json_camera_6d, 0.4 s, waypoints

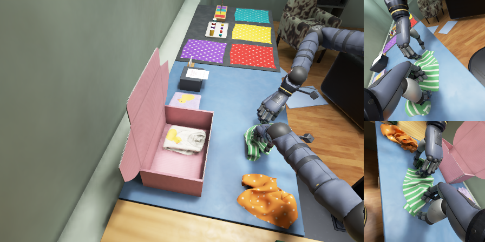R 395 -1 1019, 1 68 73, -82 42 -38, 32, tips 15 24 124, 21 70 126, 4 70 126, -13 71 122, -28 73 109. L 341 98 927, 1 68 74, -17 73 -67, 32, tips 15 -23 124, 21 -70 126, 4 -70 125, -13 -71 121, -28 -73 109. Base. Camera 1588, -1 -68 -73
{"right": {"position": [0.395, -0.001, 1.019], "rotation": [0.567, 0.601, -0.563, -0.824, 0.419, -0.383], "gripper": 0.032, "thumb": [0.015, 0.024, 0.124], "index": [0.021, 0.070, 0.126], "middle": [0.004, 0.070, 0.126], "ring": [-0.013, 0.071, 0.122], "little": [-0.028, 0.073, 0.109]}, "left": {"position": [0.341, 0.098, 0.927], "rotation": [0.986, 0.121, -0.119, -0.169, 0.725, -0.667], "gripper": 0.032, "thumb": [0.015, -0.023, 0.124], "index": [0.021, -0.070, 0.126], "middle": [0.004, -0.070, 0.125], "ring": [-0.013, -0.071, 0.121], "little": [-0.028, -0.073, 0.109]}, "base": [0.000, 0.000, 0.000]}

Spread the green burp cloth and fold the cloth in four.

{"right": {"position": [0.395, 0.015, 1.029], "rotation": [0.638, 0.561, -0.527, -0.770, 0.471, -0.431], "gripper": 0.032, "thumb": [0.015, 0.023, 0.124], "index": [0.021, 0.071, 0.126], "middle": [0.004, 0.070, 0.126], "ring": [-0.013, 0.071, 0.122], "little": [-0.028, 0.073, 0.109]}, "left": {"position": [0.352, 0.109, 0.942], "rotation": [0.986, 0.120, -0.119, -0.169, 0.725, -0.667], "gripper": 0.032, "thumb": [0.015, -0.024, 0.124], "index": [0.021, -0.070, 0.126], "middle": [0.004, -0.070, 0.125], "ring": [-0.013, -0.071, 0.122], "little": [-0.028, -0.073, 0.109]}, "base": [-0.001, 0.000, 0.000]}
